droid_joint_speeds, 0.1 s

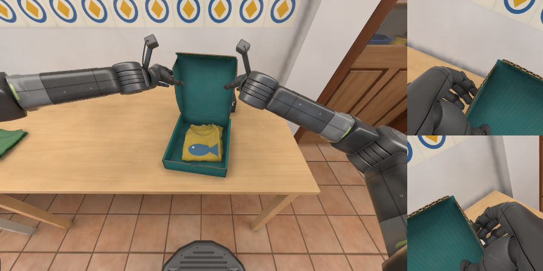R joints 75 34 -68 108 21 -83 135, 615 -100 266, 64 52 -57, 63 -78 0, 44, tips 15 21 124, 20 82 124, 4 77 125, -13 73 121, -27 75 109. L joints 104 40 -106 97 40 -42 138, 647 98 264, 43 -69 -58, -85 -53 0, 43, tips 15 -21 124, 21 -81 124, 4 -76 125, -13 -73 122, -27 -76 109. Torso joints 284. Base. Head 0 46. Camera 96 0 572, 66 0 -75, 0 -100 0

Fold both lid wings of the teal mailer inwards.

[-0.06, 0.31, 0.09, 0.01, 0.41, 0.72, -0.52, 0.71, 0.000, 0.000, 0.000, 0.003, -0.020, 0.001, 0.000, 0.000, 0.000, 0.000, 0.000, 0.000, 0.000, 0.000, 0.000, 0.14, 0.10, -0.26, -0.24, 0.76, 0.84, -0.98, 0.72, 0.000, 0.000, 0.000, -0.003, 0.015, 0.002, 0.000, 0.014, -0.004, 0.000, 0.000, 0.000, 0.000, 0.000, 0.000, 0.000, 0.000, 0.000, 0.00, 0.00, 0.00]
